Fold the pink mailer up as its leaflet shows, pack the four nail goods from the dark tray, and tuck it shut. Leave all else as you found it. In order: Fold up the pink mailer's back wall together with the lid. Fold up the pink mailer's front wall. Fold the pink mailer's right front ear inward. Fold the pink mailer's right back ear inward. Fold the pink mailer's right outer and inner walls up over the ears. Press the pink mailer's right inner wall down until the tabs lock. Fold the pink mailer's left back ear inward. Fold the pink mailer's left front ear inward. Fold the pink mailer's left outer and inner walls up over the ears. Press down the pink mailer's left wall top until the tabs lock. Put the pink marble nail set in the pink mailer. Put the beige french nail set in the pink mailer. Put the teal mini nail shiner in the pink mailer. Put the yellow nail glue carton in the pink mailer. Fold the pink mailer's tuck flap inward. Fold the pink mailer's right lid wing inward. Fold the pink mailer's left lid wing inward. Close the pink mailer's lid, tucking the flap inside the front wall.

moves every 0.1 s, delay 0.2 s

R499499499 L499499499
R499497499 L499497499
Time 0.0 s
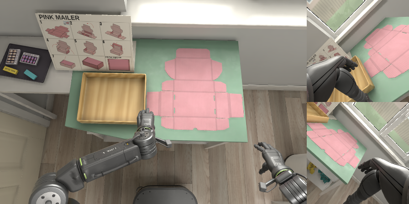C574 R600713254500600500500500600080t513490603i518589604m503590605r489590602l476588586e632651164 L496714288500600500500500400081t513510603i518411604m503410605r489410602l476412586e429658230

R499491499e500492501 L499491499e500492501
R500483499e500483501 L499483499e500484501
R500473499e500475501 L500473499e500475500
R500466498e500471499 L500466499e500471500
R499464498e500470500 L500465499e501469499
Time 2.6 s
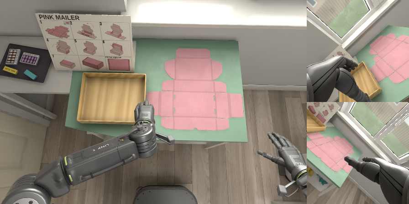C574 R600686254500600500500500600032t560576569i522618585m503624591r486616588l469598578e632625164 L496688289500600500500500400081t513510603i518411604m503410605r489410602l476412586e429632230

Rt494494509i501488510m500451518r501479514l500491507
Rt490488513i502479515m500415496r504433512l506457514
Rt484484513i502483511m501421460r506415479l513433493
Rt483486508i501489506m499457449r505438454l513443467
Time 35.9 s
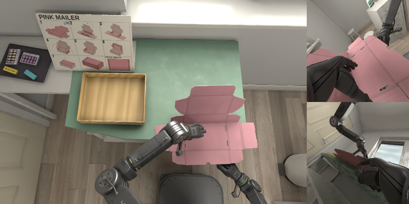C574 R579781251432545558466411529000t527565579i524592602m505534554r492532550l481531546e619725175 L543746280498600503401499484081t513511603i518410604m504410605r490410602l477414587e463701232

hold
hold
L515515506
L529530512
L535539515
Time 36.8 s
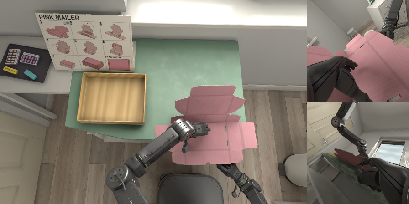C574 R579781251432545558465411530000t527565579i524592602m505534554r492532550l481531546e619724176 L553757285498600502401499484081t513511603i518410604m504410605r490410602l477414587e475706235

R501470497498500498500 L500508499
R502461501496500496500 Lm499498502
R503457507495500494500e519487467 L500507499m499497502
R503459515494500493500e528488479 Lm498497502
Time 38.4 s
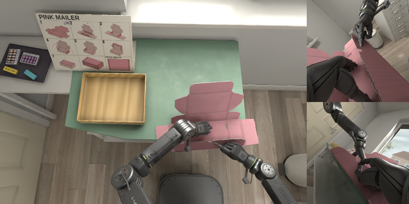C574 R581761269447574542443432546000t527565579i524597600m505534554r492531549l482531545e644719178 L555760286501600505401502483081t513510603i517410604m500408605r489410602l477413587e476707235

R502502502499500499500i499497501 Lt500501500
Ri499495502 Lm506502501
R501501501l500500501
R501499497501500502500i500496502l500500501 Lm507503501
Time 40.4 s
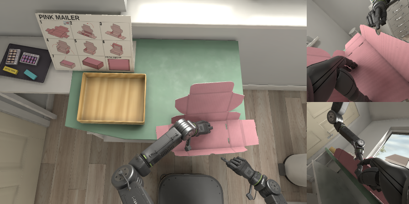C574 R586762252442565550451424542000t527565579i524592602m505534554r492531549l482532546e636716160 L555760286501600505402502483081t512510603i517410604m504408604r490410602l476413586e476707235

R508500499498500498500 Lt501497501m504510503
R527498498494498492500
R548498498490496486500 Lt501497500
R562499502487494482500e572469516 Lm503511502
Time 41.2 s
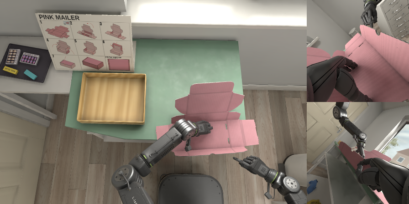C574 R607764253455583533433444549000t527565579i524592602m505534554r492531549l482532546e660705166 L555760286501600505401502483081t513507603i517410604m504409605r490410602l476413586e476707235

R515483550492484487500
R496475552494480488500 Lt501499500
R481475547495477488500 Lm503511503
R468477539496476487500
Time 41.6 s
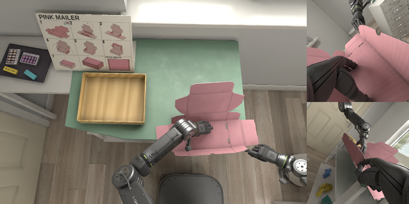C574 R615761266465592518419460543000t527565579i525591602m505534554r492531549l482532546e672700187 L555760286501600505401502483081t513507604i517410604m504410605r490410602l476413586e476707235

R459483527496475487500 Lm502511503
R455489514497475487500i499502499
R456496502498475487500i499503499
R462501492499477488500
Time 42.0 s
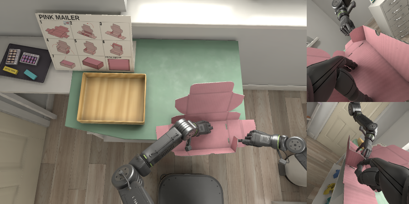C574 R605756276475597506406474521000t527565579i524590602m505534554r492531549l482532546e669702207 L555760286501600505401502483081t513507603i517410604m504410605r490410602l476413586e476707235

R471504487500480490500 Lm502512502
Ri501502499
R491502493500493497500
hold
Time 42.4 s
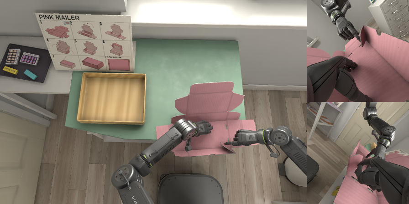C574 R595756274485599500401485500000t527565579i523592602m505534554r492531549l482532546e664704215 L555760286501600505401502483081t513507603i517410604m503410605r490410602l476413586e476707235

R501498502500501501500
R510495510500507504500i501501500
R521492516500513507500
R533493516500517508500
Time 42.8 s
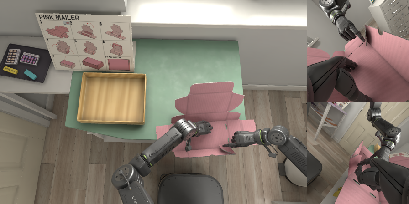C574 R595756274485599500401485499000t527565579i524593601m505534554r492531549l482532546e664704215 L555760286501600505401502483081t513507603i517410604m503410605r490410602l476413586e476707235

R545499520500518509500
R556511534500517509500i500499501
R562519549500515510500
R559519557499514510500i500498500 Lm503512502
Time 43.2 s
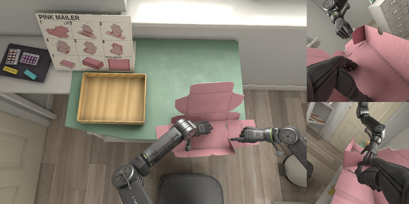C574 R607755280476597503404476517000t527565579i524594602m505534554r492531549l482532546e667702211 L555760286501600505401502483081t513507603i517410604m503410605r490410602l476413586e476707235

R547516560498514510500i500499500
R525519563497513509500
R506521560496511508500
R495517543
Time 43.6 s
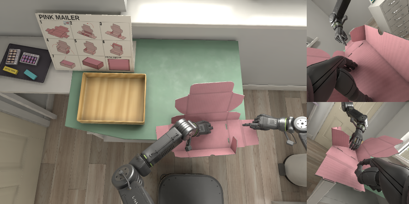C574 R623761298466594506411466531000t527565579i524593602m505534554r492531549l482532546e660704222 L555760286501600505401502483081t513507603i517410604m503410605r490410602l476413586e476707235

hold
R495503508
Lt499499500
hold
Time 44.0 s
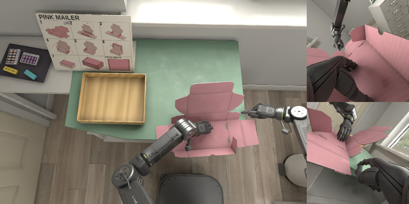C574 R623766309461592505415462537000t527565579i524593602m505534554r492531549l482532546e649703235 L555760286501600505401502483081t514507603i517410604m504410605r490410602l476413586e476707235

hold
R484498495500501500500
R472495489501501499500
R473487477504500495500e525509462
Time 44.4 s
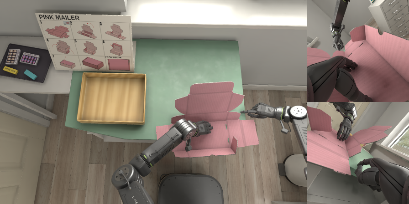C574 R622766309462592505415463537000t527565579i524593602m505534554r492531549l482532546e649703235 L555760286501600505401502483081t513507603i517410604m503410605r490410602l476413586e476707235

R483478467507497491500
R486473462506493490500
R482473462503490491500
R472478469500492492500 Lm503512503
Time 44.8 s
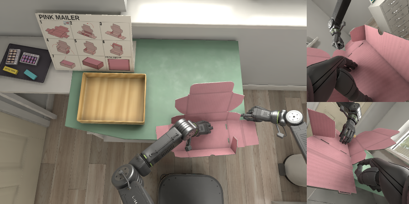C574 R615761302469595510412468534000t527565579i524592602m505534554r492531549l482532546e658705222 L555760286501600505401502483081t513507603i517410604m503410605r490410602l476413586e476707235

R463483475498496492500
R459490481497507492500
R457495485497518493500
R460500491497524494500
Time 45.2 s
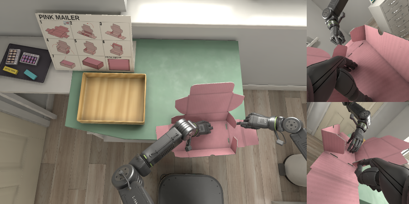C574 R606755293478597507407477530000t527565579i524592602m505534554r492531549l482532546e663703218 L555760286501600505401502483081t513506603i517410604m503410605r490410602l476413586e476707235

R465501497498525496500i501501499
R476501500498519497500
R488500500500510499500 Lm503513502
R503498496501501502500i500502499
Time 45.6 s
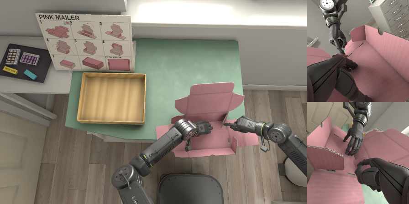C574 R596756292486599508416484552000t527565579i524591602m505534554r492531549l482532546e662705216 L555760286501600505401502483081t513506603i517410604m503410605r490410602l476413586e476707235

R517497493503492505500
R533497497503482506500
R546500503504476507500
R558508501507484513500i500501500
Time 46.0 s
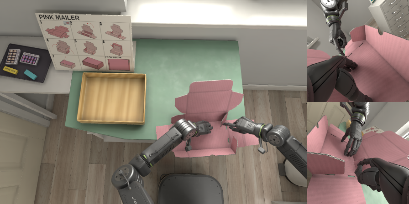C574 R599755290483598509415481549000t527565579i524592601m505534554r492531549l482532546e665703214 L555760286501600505401502483081t513506603i517410604m503410605r490410602l476413586e476707235

R565517493509499521500
R564520481508515526500i500500501
R558519472505525528500
R547513465500530528500
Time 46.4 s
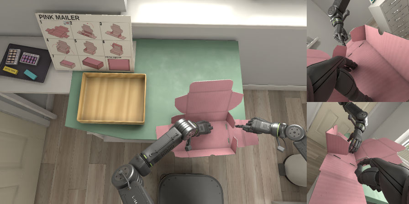C574 R616758289465592515416462539000t527565579i524593602m505534554r492531549l482532546e667703208 L555760286501600505401502483081t513507603i517410604m504410605r490410602l476413586e476707235

R537507461496532528500i500499500
R528499457493533529500
R522493454492533529500
R516486451491533530500e471505423
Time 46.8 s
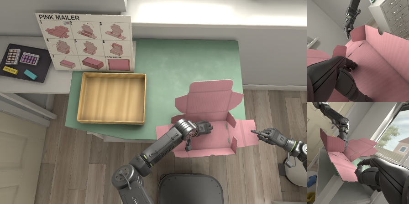C574 R628761278445579528447441562000t527565579i524592602m505534554r492531549l482532546e665707188 L555760286501600505401502483081t513506603i517410604m503410605r490410602l476413586e476707235

R513482451491531529500e461505423
R509484463493523521500e464504442
R505490477e476502465
Re488501485
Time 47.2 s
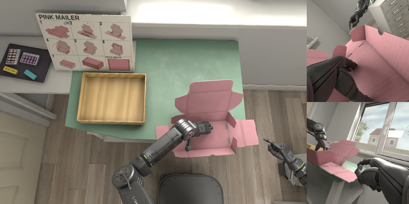C574 R633756265435564542489438578000t527565579i524592602m505534554r492531549l482532546e656708166 L555760286501600505401502483081t513506603i517410604m503410605r490410602l476413586e476707235

hold
R499500499500501501500
hold
hold
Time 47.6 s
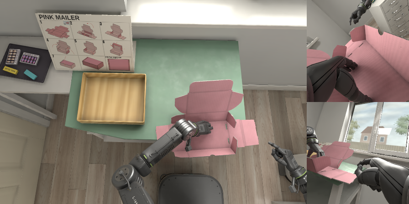C574 R633754262435562544495439579000t527565579i524592602m505534554r492531549l482532546e653708162 L555760286501600505401502483081t513506603i517410604m503410605r490410602l476413586e476707235

hold
Lt501499500
hold
hold
Lm503512502
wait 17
Rt500495507i499500500m500499503
Rt498477520i497499501m500499518r500497511l501497504
Rt491446527i495498502m499522544r499507537l501497522
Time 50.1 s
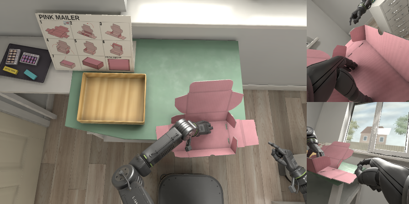C574 R633755262435562544496439579000t527565581i524592602m505533555r492531549l482532546e652709162 L555760286501600505401502483081t513506603i517410604m503410605r490410602l476413586e476707235

Rt489436518i494497502m499550546r498538551l498517542
Rt488447505m499550531r498559539l494551537
Rt492469496m500533508r499552516l494557518
Rm500517500r500523501l498536500
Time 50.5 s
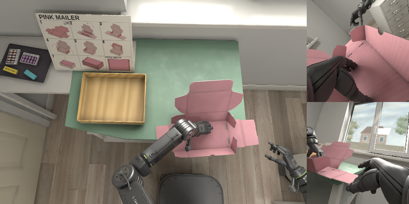C574 R633755262435562544496439579065t517503607i518590604m504572605r490562602l479547588e652709162 L555760286501600505401502483081t513506603i517410604m503410605r490410602l476413586e476707235

Rr500510498l500514495
Rr500504499l500506497
R500497502500502504500 L497499497498496503500
R500492506499507513500 L497479496497484503500
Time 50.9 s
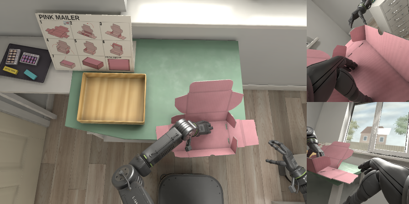C574 R633755262435562544496439579080t513490603i517589604m504589605r490589602l477585587e652709162 L555760286501600505401502483081t513506603i517410604m503410605r490410602l476413586e476707235

R498489512499511523500e471517502 L497459493497472502500t500502501
R495492517501513530500e455527509 L499442486497464500500t499503501m500503500
R491504519505512531500e445534522 L502442472498461499500t499503500m499492499
R487522521509509529500e444536541 L505458456499459499500t499503499m499490498
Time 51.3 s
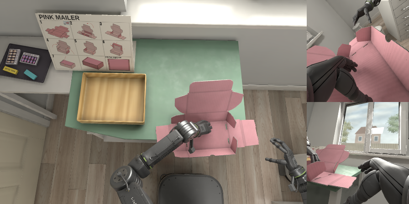C574 R633752266429549550514440579080t513489603i517589604m504589605r490590602l476588586e646713163 L555751284499600501407499462080t513508604i518411604m506421607r490410602l476413586e473707232

R485531519511505524500e451531551 L507476449500461499500m498492498
R487525514509503516500 L507490456500468499500t500501500m498496499
R491514507 L506497466500476499500
L505501474500482499500
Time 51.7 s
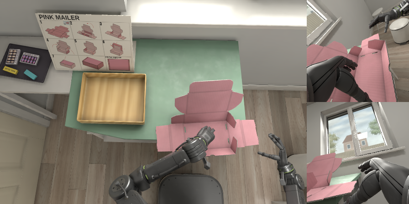C574 R629758272423522559537440571080t513489603i517589604m504589605r490590602l476588586e631723176 L556740271500600500430500428081t512511603i518411604m504411605r490410602l476413586e474713222

L504503478500485500500
L511500479500487499500e501496512
L507506481500487500500e483469551
L502525486500486500500e479466552
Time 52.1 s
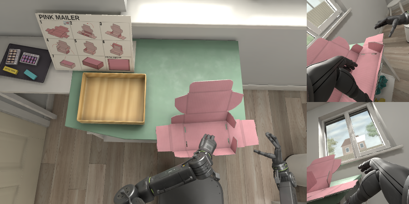C574 R628759273423519560539439569080t513489603i517589604m504589605r490590602l476588586e629723178 L558741264500600500444500417081t513511603i518411604m503411605r490410602l476413586e477717216

L495546491500486501500e486479529
L493550496
L496540499499495500500
L498526506
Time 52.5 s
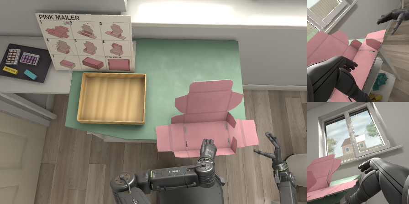C574 R628759273423520560539439570080t513489603i517589604m504589605r490590602l476588586e629723178 L559751261500600500457500410081t513511603i518411604m503411605r490410602l476413586e473709228

L499517513500499500500
L498512518
L498510518
L498510512
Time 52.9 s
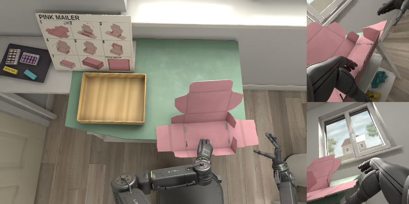C574 R628759273423520560539439570080t513489603i517589604m504589605r490590602l476588586e629723178 L558758263500600500458500409081t513511603i518411604m503411605r490410602l476413586e474710228

L499510506
hold
hold
L499507500t500499500
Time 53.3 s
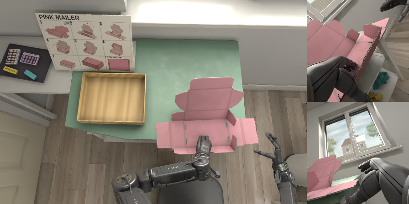C574 R628759273423520560539439569080t513489603i517589604m504589605r490590602l476588586e629723178 L558760266500600501458502409081t513511603i518411604m503411604r490410602l476413586e474710228

Lm500498501
hold
hold
Lt500499501m500497502
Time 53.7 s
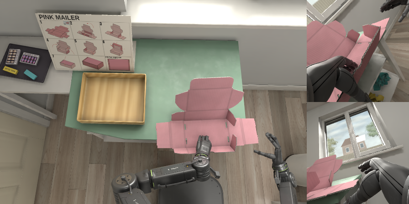C574 R628759273423520560539439569080t513489603i517589604m504589605r490590602l476588586e629723178 L558760267501600503459503409081t513511603i518411604m504412604r490410602l476413586e474710228

R500500501
R499500502
hold
Lm499496501
Lt500501500
Lm499495501
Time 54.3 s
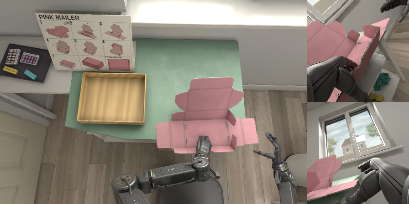C574 R628759273423520560539439569080t513489603i517589604m504589605r490590602l476588586e629723178 L558760267501600503459503409081t513510603i518411604m504412605r490410602l476413586e474710228

hold
L499507501
R500500504 Lt500498501i500503501m500500501r500503500l500503501
R495499518500501500500 L500507503t500492501i500508501m500507500r500509500l500507503
R491496532499501501500 L501507504t500489501i500511501m500511500r500512500l500510505
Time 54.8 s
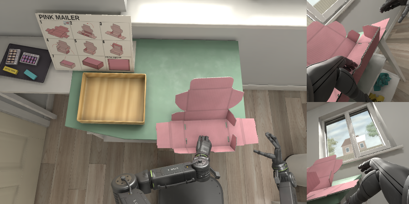C574 R628759273423520560539439569080t513489603i517589604m504589605r490590602l476588586e629723178 L558760266501600503458503409081t513511603i518411604m503412606r490410602l476413587e474710228

R490484535494499508500 L501507505t500492501i500512500m500512500r500511500l500512503
R490472530487495516500 L501506504t500503500i500512500m500514501r500512500l500512501
R483463531477489525500e529493499 L500506503i500513500m500514501r500512500l500511500
R471460540469482531500e547489513 L500507501i500514500m500513501r500512500l500503500
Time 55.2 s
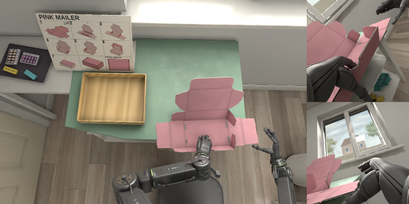C574 R626757281422518559541443571080t513489603i517589604m504589605r490590602l476588586e629724182 L559760268501600503458503409069t513501606i518422605m504418604r490423602l477428592e475710229

R453465560460475536500 L500507501i500513500m500513500r500505500l500502500
R439473573455470537500t501502501 L500507501m500512501r500505500
R431485565453467531500t502502501 L500507501i500506500m500512500
R430495546457467522500t502503501 L500507502m500511500r500502500
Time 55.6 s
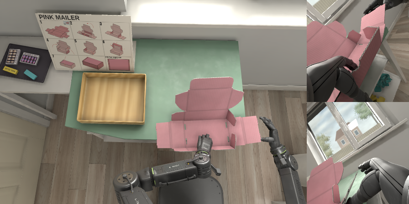C574 R616745294407505537536483592080t511488602i517589604m504589605r490590602l476588586e644721193 L560760270501600503459503409069t513509604i518428605m504425605r490435602l477435592e475710230

R436502525467469508500 L501508505i500505500m500505500
R446505511479473497500t502502501 L502507508i500505500m500505500
R463505504489480493500 L502507507i500504500m500504500
Rt501502501 Li500503501m500504501
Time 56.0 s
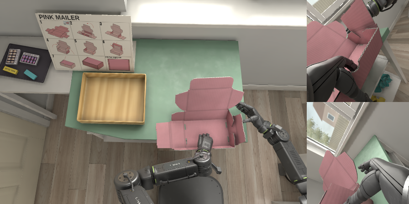C574 R594742308401490504501529596080t513489603i517589604m504589605r490590602l476588586e648714217 L560760271501600502458503409063t513509604i518434605m504433604r490437602l477436592e476710231

Lt500489503i500501501m500499501r500502500l500502500
hold
Rt500503501
hold
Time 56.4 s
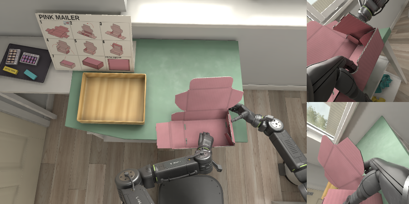C574 R588744308401495491489535593080t514488603i517589604m504589605r490590602l476588586e648712223 L561760273501600502458502409055t512506605i517440604m504438604r490438602l477437592e477710231

Rt500504501i500499500m500499500r500498500
R497499495502500498500t499507502i500494501m500494500r500493500l500496502e505498497
R495498490504498497500t499512502i500488501m500488500r500488500l500492504e509498493
R494498484506497495500t499515501i500486501m500488500r500488500e511498490
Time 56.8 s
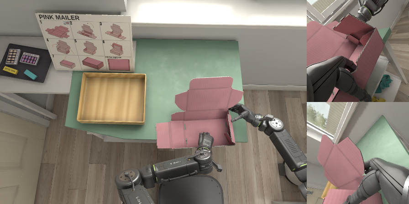C574 R588744308401495490489535593080t513489603i517588604m504589605r490588602l476587586e649711223 L561760273501600502458503409049t512500606i517440604m504438604r490439602l477437592e477710231

R494498481507496494500t499511501i500497501m500498500r500495500
R493499480507496494500t499506502i500500501m500503500
R494501481507496494500t499506501i500496500m500498500l500498501
R493503482507496494500t498509500i500492500r500495500l500494502
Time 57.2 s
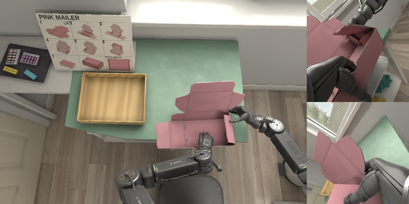C574 R587743304401501487488531594063t515502605i517579606m504579606r490577602l476580590e652711220 L561760273501600502458502409049t512500606i517440604m504438604r490439602l477437592e477710231

R493505486507496493500t497510499i500492500m500495500
R493506490508496493500t497508499
R492508495507495493500t497508498i500495499m500496499l500498501 Lt500497500i500500501m500499501r500501500l500502500
R493508498506496495500t497509498i500494499m500494499 L499507499
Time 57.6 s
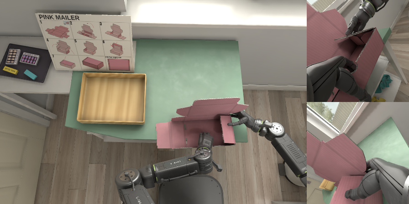C574 R585744299402509483486525596049t517511606i517571606m504576605r490575602l477576591e654710218 L561760273501600502458502409048t512500606i517440604m504438604r490439602l477437592e477710231

R494508499t497512497i500490498m500491499 Lt500497500
R496506499t497514497i500489499m500491500r500497500 Li500500501m500499500r500502500l500501500
Rt497513497i500490499m500492500l499499500 Ll500501500
Rt497506499i500493500 Lm500499500
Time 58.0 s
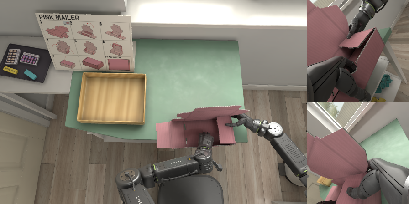C574 R584746299403515480483520597035t517519604i518565605m504569605r490573602l478576591e652711219 L561760273501600502458502409044t512497606i517441604m504439604r490440602l477439592e477710232

Rt496499500i499495500m500496500r500499500 Lt500499499
Rt496496501i499497500m500498500
Rt496495501i499498500 Ll500501500
Rt496495501i500499500 Lt500498500i500501500m500502500r500502500l500502500
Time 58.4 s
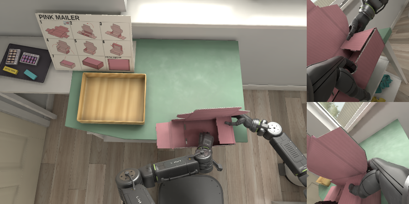C574 R583746299403515480484520597029t517522603i518563605m504566605r490570602l478574592e652711219 L561760273501600502458502409043t513496606i517442604m504438604r490442602l477440592e477710232

Rt496495501m499499500 L500502498499498501500i500500501m500501501r500501500l500501500
Rt496495501i500499500 L505490498503491499500t500503501i500491503m500492502r499491502l500493500
Rt496495500 L508477498507488496500t500510500i500479503m500483502r500476501l499479498e509507496
Rt496495500 L509466498513490490500t500513498i500474500m500477500r500473499l499478497e501505492
